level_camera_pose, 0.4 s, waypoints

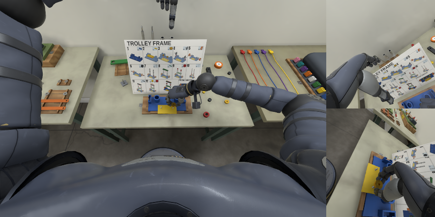R 60 543 303, -2 100 -2, -97 -2 25, 18, tips 15 30 124, 24 65 125, 6 62 125, -10 43 56, -22 42 51. L 26 189 443, 0 100 0, 0 0 -100, 96, tips 15 12 123, 21 -106 124, 4 -106 125, -13 -107 122, -28 -104 102. Base. Head 0 63. Camera 614, 0 89 45, 100 0 0
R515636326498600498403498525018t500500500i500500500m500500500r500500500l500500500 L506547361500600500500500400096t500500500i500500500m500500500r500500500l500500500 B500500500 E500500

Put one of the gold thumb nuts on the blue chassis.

R515637326498600498403498525004t501513496i499493498m501494497r500499500
